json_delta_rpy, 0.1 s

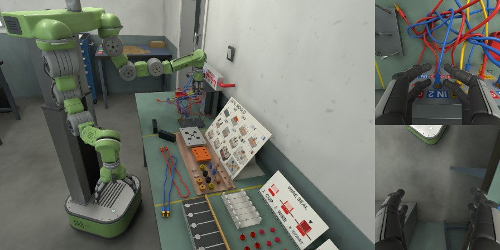R 406 -419 52, 0 0 -100, 82 57 0, 126, tips 18 -74 147, 18 74 147, -18 74 147, -18 -74 147. L 541 492 153, 0 0 -100, -48 88 0, 23, tips 19 19 147, 18 -20 147, -18 -20 147, -18 20 147. Base. Camera 787 -938 756, -17 83 -52, 97 24 6

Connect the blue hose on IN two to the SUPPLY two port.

{"left": {"position": {"x": -13.7, "y": -6.7, "z": 7.2}, "rotation": {"roll": -0.1, "pitch": 0.5, "yaw": 1.2}}}
